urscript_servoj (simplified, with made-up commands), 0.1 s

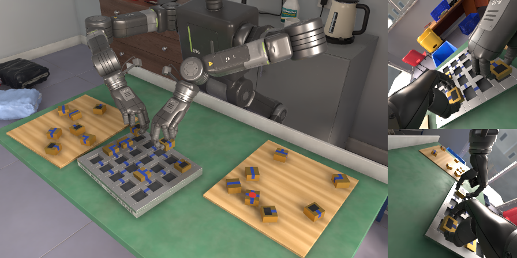R joints 101 13 -90 77 109 -57 -30, 521 94 68, 0 1 -100, 2 100 1, 31, tips 16 24 124, 24 70 125, 6 70 125, -10 43 56, -22 42 51. L joints -41 129 45 118 68 -51 73, 519 230 83, 0 -1 -100, -100 2 0, 30, tips 15 -24 124, 23 -69 126, 6 -69 125, -10 -43 56, -22 -42 51. Torso joints 183. Base. Camera 1071 874 704, -59 -57 -57, -69 72 0
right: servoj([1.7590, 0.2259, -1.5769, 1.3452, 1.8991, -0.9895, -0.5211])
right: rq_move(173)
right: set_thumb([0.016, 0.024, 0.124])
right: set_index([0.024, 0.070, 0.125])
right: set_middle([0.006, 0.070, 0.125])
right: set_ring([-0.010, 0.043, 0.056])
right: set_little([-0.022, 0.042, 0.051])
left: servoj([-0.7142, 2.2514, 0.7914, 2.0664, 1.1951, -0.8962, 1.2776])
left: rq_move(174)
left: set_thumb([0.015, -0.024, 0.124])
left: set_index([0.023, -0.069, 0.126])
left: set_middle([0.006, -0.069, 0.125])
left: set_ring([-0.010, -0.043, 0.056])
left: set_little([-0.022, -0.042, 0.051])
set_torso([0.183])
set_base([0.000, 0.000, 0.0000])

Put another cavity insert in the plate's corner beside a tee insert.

right: servoj([1.7421, 0.2255, -1.5802, 1.3404, 1.8895, -0.9811, -0.5296])
right: rq_move(215)
right: set_thumb([0.018, 0.048, 0.117])
right: set_index([0.022, 0.058, 0.122])
right: set_middle([0.006, 0.058, 0.121])
right: set_ring([-0.011, 0.044, 0.056])
right: set_little([-0.021, 0.041, 0.051])
left: servoj([-0.7123, 2.2601, 0.7909, 2.0671, 1.1950, -0.9051, 1.2800])
left: rq_move(214)
left: set_thumb([0.017, -0.045, 0.118])
left: set_index([0.022, -0.058, 0.122])
left: set_middle([0.006, -0.060, 0.122])
left: set_little([-0.021, -0.041, 0.051])
set_base([0.000, 0.000, -0.0001])
